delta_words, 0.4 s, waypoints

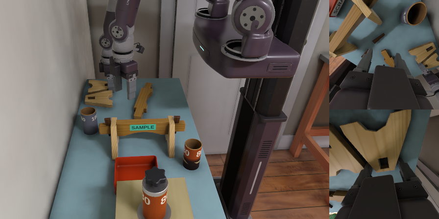R -228 632 1124, 0 100 0, -20 0 98, 77. L -121 485 824, 0 100 0, -70 0 71, 64. Base. Camera 644, 2 56 83, 100 -4 0

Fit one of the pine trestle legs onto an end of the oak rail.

R left 1 tipaway 0 close 40 L right 0 B500500500
